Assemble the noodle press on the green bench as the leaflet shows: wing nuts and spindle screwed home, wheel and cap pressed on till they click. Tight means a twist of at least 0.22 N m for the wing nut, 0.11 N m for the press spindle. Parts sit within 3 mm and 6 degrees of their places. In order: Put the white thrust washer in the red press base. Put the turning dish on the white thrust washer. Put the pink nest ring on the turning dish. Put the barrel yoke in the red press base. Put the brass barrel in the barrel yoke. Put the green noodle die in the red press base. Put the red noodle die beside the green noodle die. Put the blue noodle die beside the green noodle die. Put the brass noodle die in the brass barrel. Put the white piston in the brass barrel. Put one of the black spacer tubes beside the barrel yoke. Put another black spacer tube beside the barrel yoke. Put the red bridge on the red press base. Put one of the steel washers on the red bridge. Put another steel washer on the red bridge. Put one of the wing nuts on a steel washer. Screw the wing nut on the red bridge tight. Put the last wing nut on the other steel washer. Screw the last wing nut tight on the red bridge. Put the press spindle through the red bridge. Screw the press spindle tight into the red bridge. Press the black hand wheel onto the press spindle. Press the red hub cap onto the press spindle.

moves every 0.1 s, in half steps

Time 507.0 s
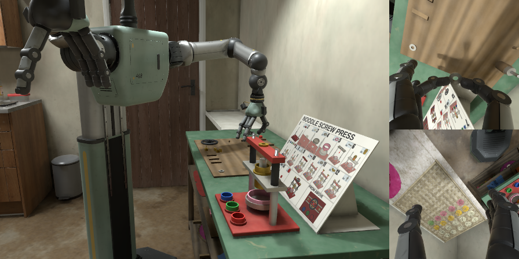C512 R442504380499600501549500587126t500425645i523574647m500574647r477574647e387423432 L567573561500600500588500548017t500520629i523422645m500486630r477422645e548478627

B505479519
B508468529
B511459539
B513451547
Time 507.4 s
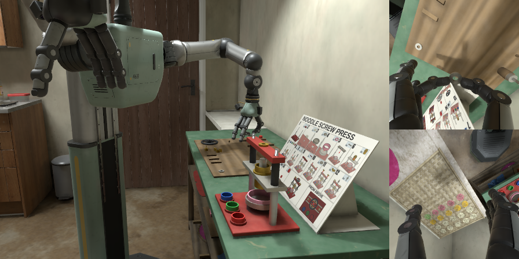C512 R455504367499600500540500592126t500425645i523574647m500574647r477574647e394423416 L560573560500600500582500557017t500520629i523422645m500486630r477422645e537478624

B514445552
B516441557
B517438559
B517438560
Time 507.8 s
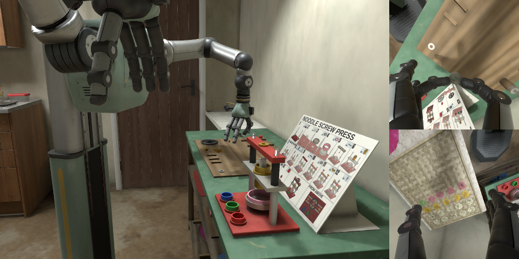C512 R480504348499600500523500597126t500425645i523574647m500574647r477574647e411423387 L550573556500600500571500570017t500520629i523422645m500486630r477422645e516478616

B517439559
Lt500496499m500507497 B516442555
B514447550
B512454544
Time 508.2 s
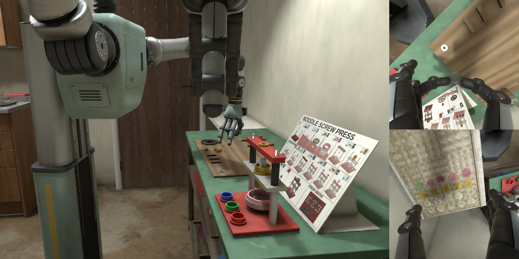C512 R507504333499600501507499600126t500425645i523574647m500574647r477574647e433423360 L541573550500600501559500581017t500520629i523422645m500486630r477422645e497478604

B510463537
B507472527
B504483517
B501493507
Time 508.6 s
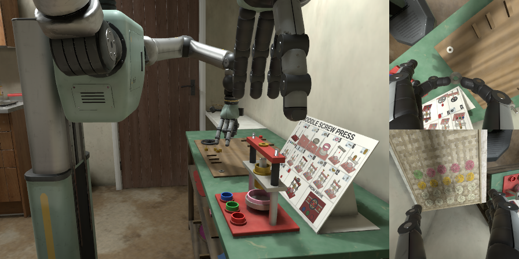C512 R519504329499600501500499600126t500425645i523574647m500574647r477574647e445423348 L538573548500600500553500585017t500521630i523422645m500486630r477422645e488478597

hold
hold
hold
hold
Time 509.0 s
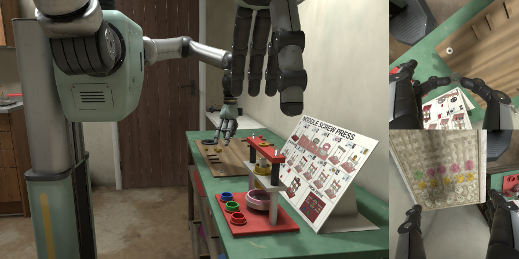C512 R518504330499600500499500600126t500425645i523574647m500574647r477574647e445423348 L537573549500600500553500585017t500521630i523422645m500486630r477422645e488478597

hold
hold
hold
hold
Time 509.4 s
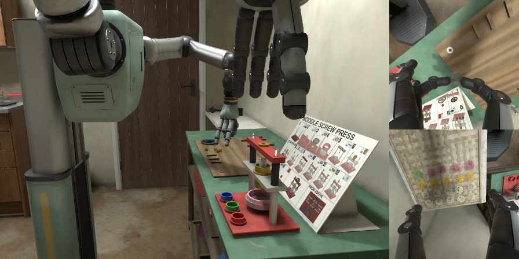C512 R519504330499600500500500600126t500425645i523574647m500574647r477574647e445423348 L537573549500600500553500585017t500521630i523422645m500486630r477422645e488478597

hold
L502488479e514482489
L506474455e531470474
L510460430500502500500e546464458
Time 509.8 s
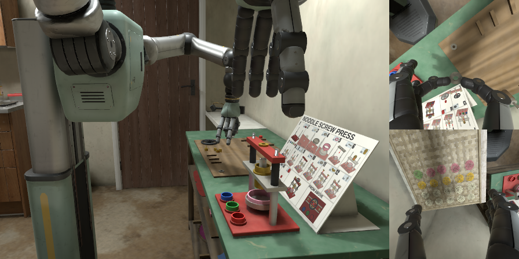C512 R519504330499600500500500600126t500425645i523574647m500574647r477574647e445423348 L538570542500600500553500585017t500521630i523422645m500486630r477422645e491474595

L513450408500504500500e557444440
L516444398500508500500e560442430
L515444394500512500500e556450425
L517446392500514500500e552446416
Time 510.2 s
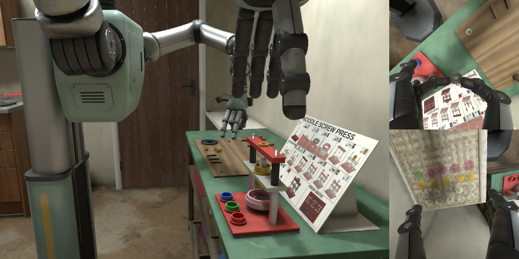C512 R519504330499600500500500600126t500425645i523574647m500574647r477574647e445423348 L542558519500600500559500581017t500521630i523422645m500486630r477422645e503463580

L517448392500514500500e547446410
L515452391497516500500e541458409
L517458387497518500500
L517466387500518500500
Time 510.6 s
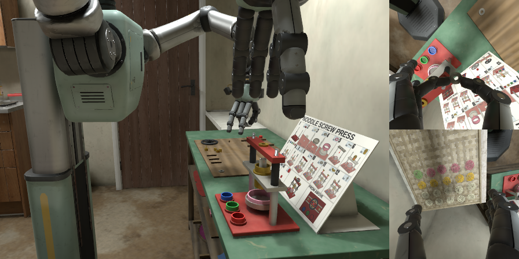C512 R519504330499600500500500600126t500425645i523574647m500574647r477574647e445423348 L546548494500600500568500573017t500521630i523422645m500486630r477422645e513453560

L517472387500518500500
L518480384499516498500
L518488381499516498500e522494386
L518496384499514498500e515500381
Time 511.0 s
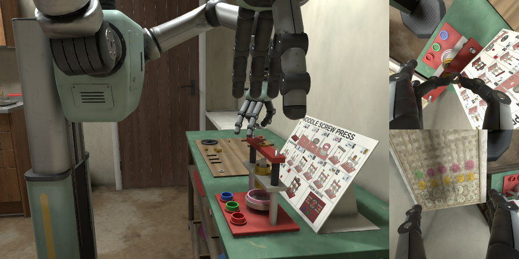C512 R519504330499600500500500600126t500425645i523574647m500574647r477574647e445423348 L550545468500600501577500564017t500521630i523422645m500486630r477422645e519451536

L516500385499510498500e509508383
L515506394497508500500e504516389
L513508405499506498500
L511510424
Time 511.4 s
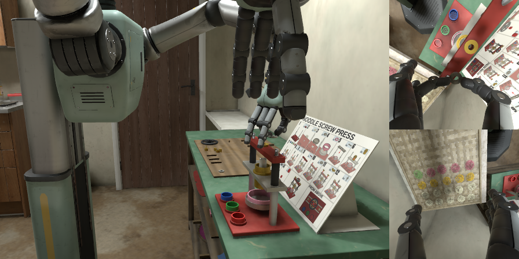C512 R519504329499600500500500600126t500425645i523574647m500574647r477574647e445423348 L554546445500600501580500559017t500521630i523422645m500486630r477422645e520453511

L508508441
L505506464
L502504479
L498502491
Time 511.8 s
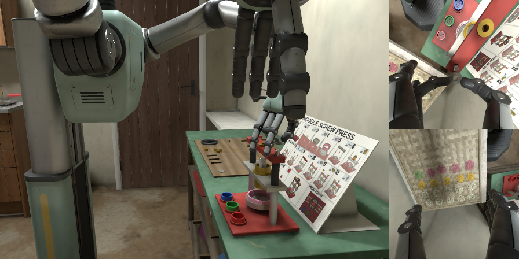C512 R519504330499600500500500600126t500425645i523574647m500574647r477574647e445423348 L555548437500600500580500560017t500521630i523422645m500486630r477422645e519456500

hold
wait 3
L498498504
hold
hold
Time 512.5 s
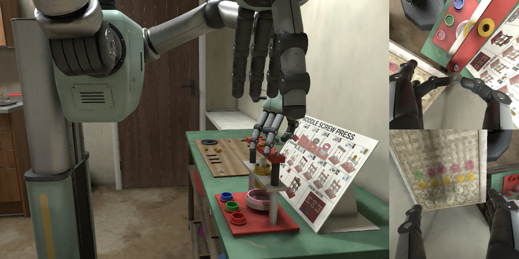C512 R519504330499600500500500600126t500425645i523574647m500574647r477574647e445423348 L555548437500600500580500560017t500521630i523422645m500486630r477422645e519457500

hold
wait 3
L493506510t500495497m500505497
L489514516
L492516513
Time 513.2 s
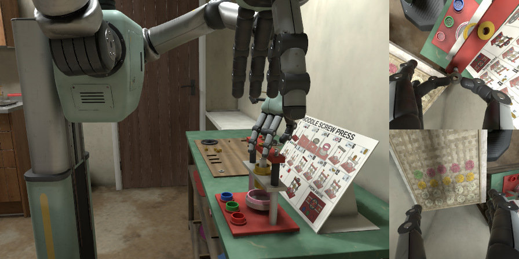C512 R519504329499600500500500600126t500425645i523574647m500574647r477574647e445423348 L554549438500600500580500560017t500520630i523422645m500486630r477422645e520457502

L495516506
L498514501
L498512501
L497506502
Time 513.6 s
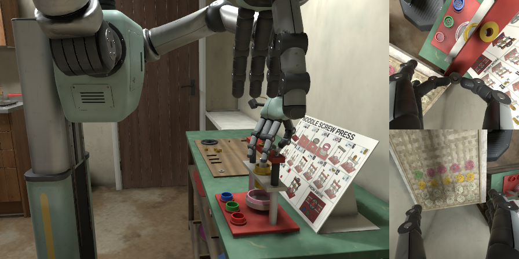C512 R519504330499600500500500600126t500425645i523574647m500574647r477574647e445423348 L554553439500600500580500560017t500520629i523422645m500486630r477422645e521459503

hold
hold
L497506502
L498514501t500497498m500505498
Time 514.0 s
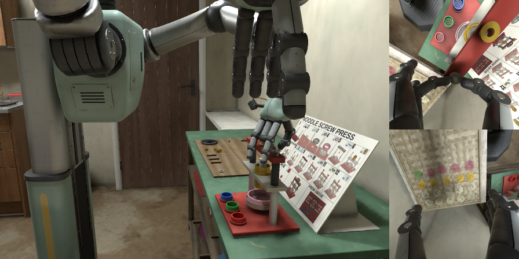C512 R519504330499600500500500600126t500425645i523574647m500574647r477574647e445423348 L554554439500600500580500560017t500520629i523422645m500486630r477422645e521460503

L498514501t500499499m500502499
L497508502t500501500m500499500
hold
L498500504t500501500m500498500
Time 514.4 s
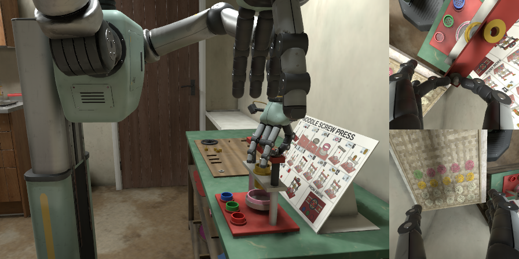C512 R519504330499600500500500600126t500425645i523574647m500574647r477574647e445423348 L554557439500600500580500560018t500521629i523422645m500485630r477422645e521461503

Lt500502500i500497499m500497500r500497499
Lt500505500i500487493m500493500r500487492
Lt500505500i500483491m500492500r500483490
Lt500503500i500484490m500494500r500484489
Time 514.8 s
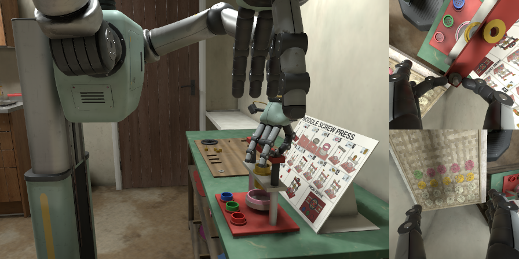C512 R519504330499600500500500600126t500425645i523574647m500574647r477574647e445423348 L554557439500600500580500560027t500524629i523411640m500480631r477411640e521461503

Li500488491r500488491
L497494502t500499500i500495496m500499500r500492494
L497476502t500502500m500498500r500495496
L498456507i500496497m500498500r500497498
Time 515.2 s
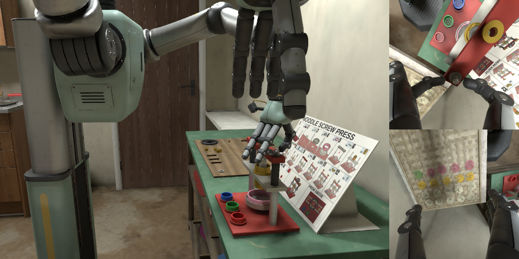C512 R519504330499600500500500600126t500425645i523574647m500574647r477574647e445423348 L554555439500600500580500560031t500525629i523402633m500476631r477399630e521460503

L494450532i500496496
L490454563
L487468595i500496496e502468589
L483484613i500496496e498474604
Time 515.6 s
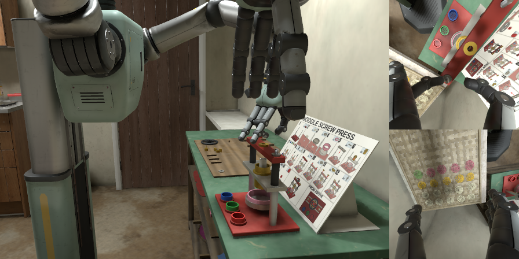C512 R519504329499600501500499600126t500425645i523574647m500574647r477574647e445423348 L553546451501600500580499560035t500527629i523402633m500475631r477397629e521453517

L483496620i500496496
L481506617500502503500
L479514616
L478522617
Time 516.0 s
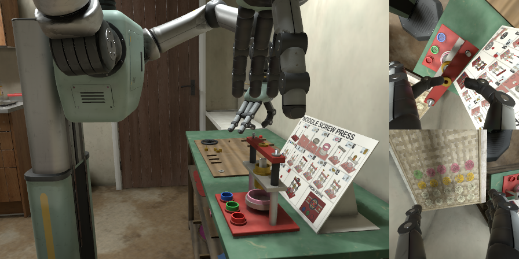C512 R519504330499600500500500600126t500425645i523574647m500574647r477574647e445423348 L550546474500600499581500559035t500527629i523402633m500475631r477398629e519452542

L477532612i500496496e477510592
L475540609
L474548605
L471558602
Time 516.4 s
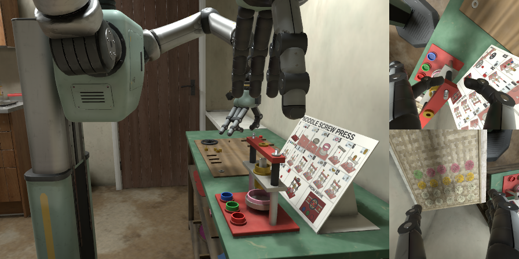C512 R519504330499600500500499600126t500425645i523574647m500574647r477574647e445423348 L545554498500600499581500559035t500527629i523402633m500475631r477398629e513456563

L471564597500502500500i500496496
L471570592e469538566
L470574590
L469576586e467564562
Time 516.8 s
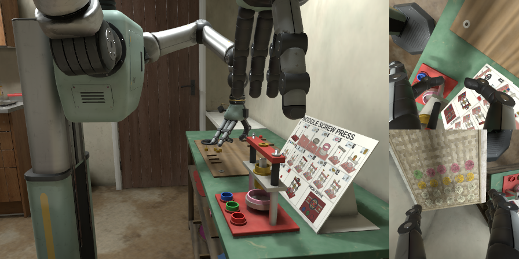C512 R519504330499600500500500600126t500425645i523574647m500574647r477574647e445423348 L538571522500600499581500558035t500527629i523402634m500475631r477398629e505465579

L470578583i500496496e461576564
L471580582e458574557
L472574573e454566552
L475564564500502500500e460556537
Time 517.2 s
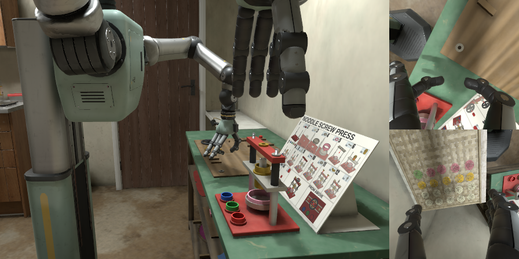C512 R519504330499600500500500600126t500425645i523574647m500574647r477574647e445423348 L533588539500600499581500558035t500527629i523403634m500475631r477398629e496480592

L477554552i500496497e468540527
L484540539
L489528526
L492516516i500496496
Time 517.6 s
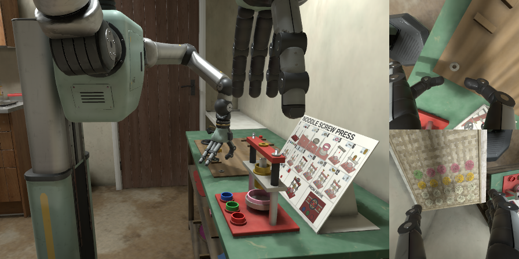C512 R519504330499600500500500600126t500425645i523574647m500574647r477574647e445423348 L529598548500600500582501558035t500527629i523401632m500475631r477398629e490487597

L496508508
Li500496497
L497498500i500497498
Li500497497
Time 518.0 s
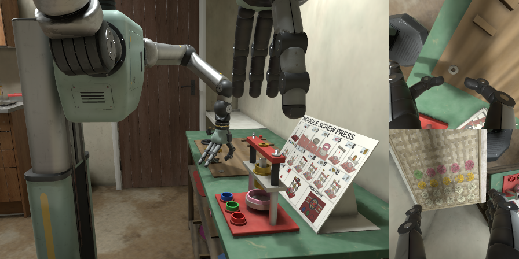C512 R519504330499600500500500600126t500425645i523574647m500574647r477574647e445423348 L529599549500600500582500558035t500527629i523398630m500475631r477398629e489487597

hold
Li500498498
hold
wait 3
L500500497
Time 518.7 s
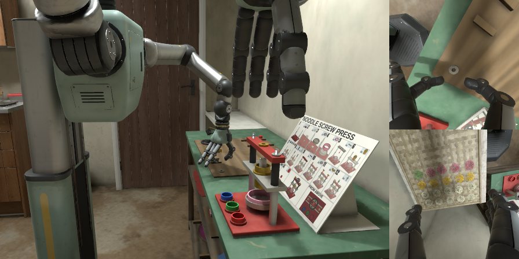C512 R519504330499600500500500600126t500425645i523574647m500574647r477574647e445423348 L529599549500600500582500558035t500527629i523399631m500475631r477398629e489487597

hold
hold
hold
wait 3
Re504500499 L497518500e503518498
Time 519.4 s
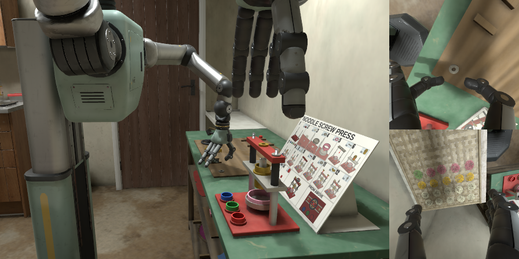C512 R519504330499600500500500600126t500425645i523574647m500574647r477574647e445423348 L529600549500600500582500558035t500527629i523399631m500475631r477398629e490487597

L496538498e503532498
L494546499
L497542500
L497532500
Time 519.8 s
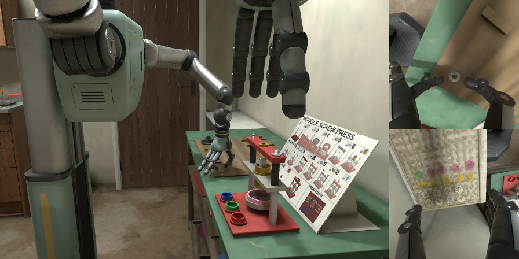C512 R519504330499600500500500600126t500425645i523574647m500574647r477574647e445423348 L529608548500600500582501558035t500527629i523399631m500475631r477398629e491493596

L497518500
L498508501
hold
hold
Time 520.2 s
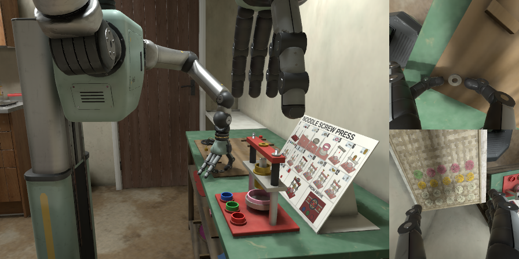C512 R518504330499600500500500600126t500425645i523574647m500574647r477574647e445423348 L529611548500600500582500558035t500527628i523399631m500475630r477398629e492495595

Lt500499501i500499499m500501501
Lt500495501m500504501
hold
Lt500496500i500498498m500505500
Lt500497500m500505500
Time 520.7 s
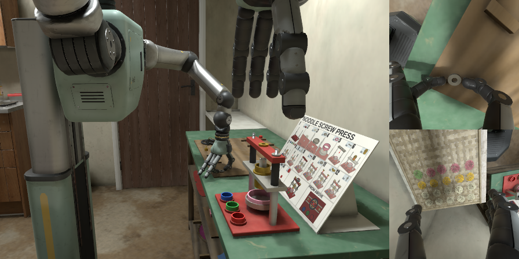C512 R519504330499600500500500600126t500425645i523574647m500574647r477574647e446423348 L529611548500600500582500558028t500523629i523400631m500478630r477398629e492495595

Lm500505500
Lt500498500m500505500
Lt500497500m500504500
Lt500497501m500504501
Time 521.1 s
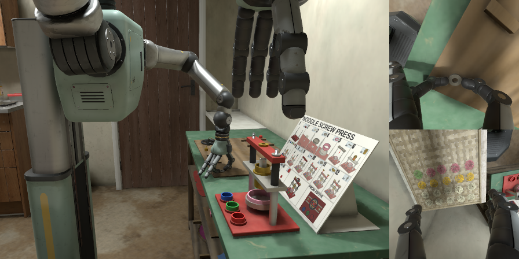C512 R519504330499600500500500600126t500425645i523574647m500574647r477574647e445423348 L529611548500600500582500558020t500521628i523400632m500484630r477398629e492495595

Lt500496501m500504501
Lt500501500m500501500
Lt500499498i500500499m500504497r500502502
Lt500498498i500503502r500505505
Lt500496499i500504503m500505498r500506505
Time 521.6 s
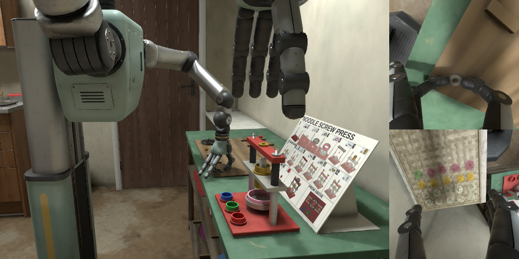C512 R519504330499600500500500600126t500425645i523574647m500574647r477574647e445423348 L529611548500600500582500558018t500521628i523403634m500485630r477399631e492495595

Li500502502r500506505
Lr500506505
Li500499499
L496500501
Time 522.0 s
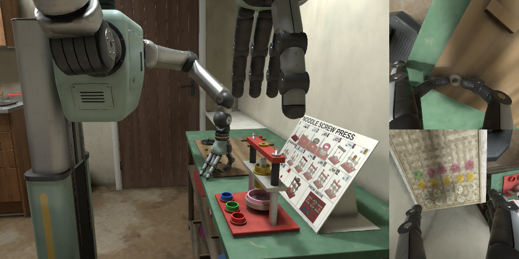C512 R519504330499600500500500600126t500425645i523574647m500574647r477574647e445423348 L529611548500600500582500558018t500520628i523406637m500485630r477406637e492495595

L496494501i500501501r500501500
L497484500i500503502
L499472498m500506498r500500499
L501462494t500496498m500507497r500506503
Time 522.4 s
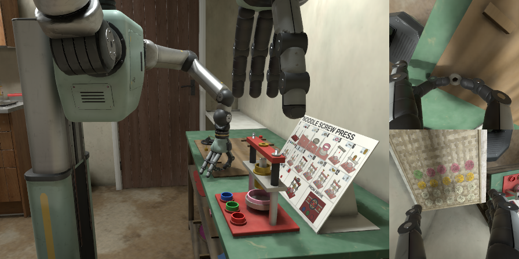C512 R519504330499600500500500600126t500425645i523574647m500574647r477574647e445423348 L529608548500600500582500558017t500520629i523409639m500485630r477408637e491493596

L506442478i500504502r500507504
L513422460i500505503r500507504
L518414444i500506503r500506503
L521412434501498502500i500506503r500506503e545456464
